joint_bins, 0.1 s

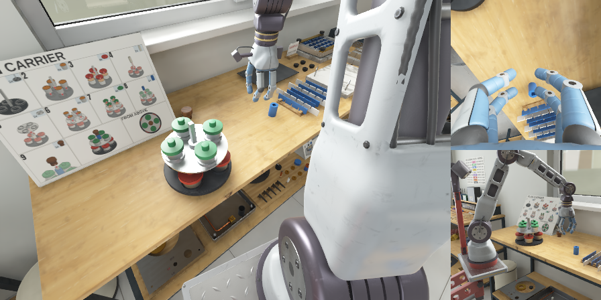R joints 18 18 108 0 54 -11, 774 -157 120, 0 0 -100, 99 -13 0, 30, tips 19 -23 147, 18 23 146, -18 23 147, -18 -23 147. Torso joints 352. Base. Camera 304 159 462, 62 -26 -74, -39 -92 0

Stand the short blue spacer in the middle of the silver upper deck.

135 135 124 129 125 120 61 128 128 128 128 128 128 128 128 128 128 128 128 128 128 128 128
